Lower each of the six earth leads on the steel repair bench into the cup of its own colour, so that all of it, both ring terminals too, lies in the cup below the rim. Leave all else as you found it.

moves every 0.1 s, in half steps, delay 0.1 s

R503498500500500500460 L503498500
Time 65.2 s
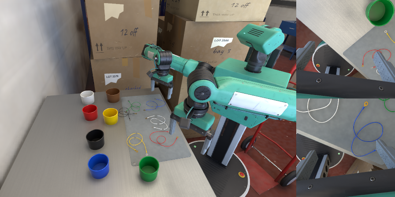C534 R526630455501600500426501567110e511597544 L535608346500600500427500568110e628564333

R500504506500506500460 L517498501
R493514514500514500460 L537498503
R491532521500524500460 L562496505
R490548525500530503472 L586498508
R490560522500532503500 L599498507
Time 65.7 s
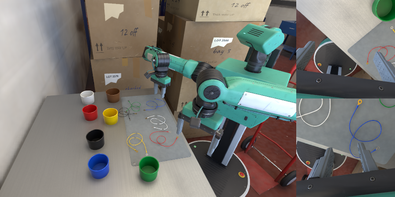C534 R524636458501600500435501576038e513601547 L544607347500600500427500568110e634563329

R492564515500534500500 L604498508
R495560510500534500500 L594498508e576492469
R498552507500534503500 L580500507e565492478
R500540503500530503500 L562498505
R501530502500524500500 L548498504
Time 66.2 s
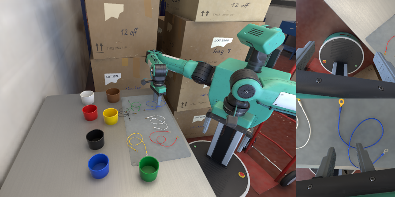C534 R522650461500600500459500591038e517610553 L566608349500600500427500568110e655561319

R503516500500514500500 L528500502
L514500501
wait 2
R503498500
hold
L503498500
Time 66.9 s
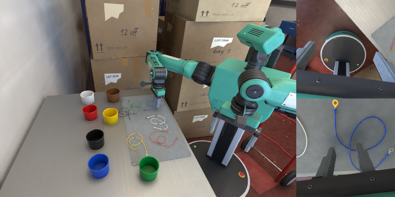C534 R522655461500600500469500595038e518611553 L572608349501600500427500568110e660561318

R504496499 L506496500
hold
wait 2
R501500502
R501504502
R501508502
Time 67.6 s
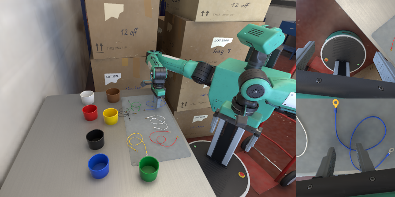C534 R522655461500600500469500595038e518611553 L573607349501600500427500568110e661561318

R503510500
R501510502
R501508502
R501508502
R503510500
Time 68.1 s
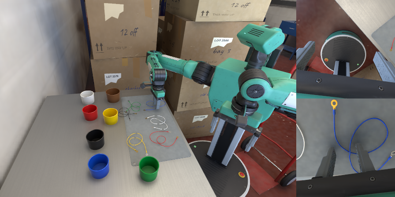C534 R522658462500600500470500595038e518611554 L573607349501600500427500568110e660561318

R503510500
R503510500
R503510500
R503510500
R503498500
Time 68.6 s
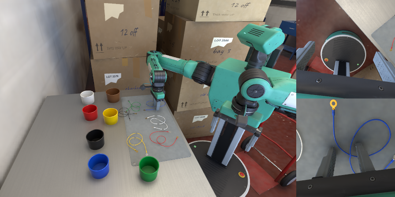C534 R522660462500600500469500595038e519612554 L573607349500600500427500568110e660561318

hold
hold
hold
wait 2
R501498502500500500462
hold
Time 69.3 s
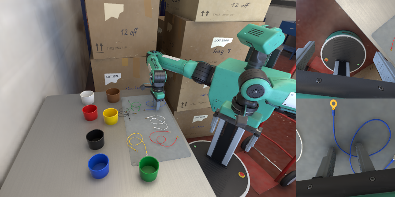C534 R522660462500600500470500595038e518612554 L573607349501600500427500568110e661561318

hold
R503498500
hold
hold
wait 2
R503474500498502501500
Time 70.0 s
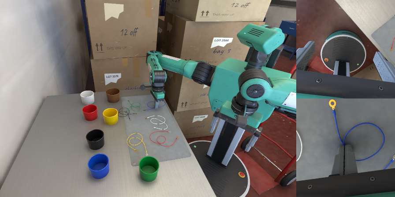C534 R521660462500600500470500595000e519612554 L573607349501600500427500568110e660561318

R504446502497504503500
R503416500495508504500
R503396500497510503500
R503386500497510503500
R503384497496510501500
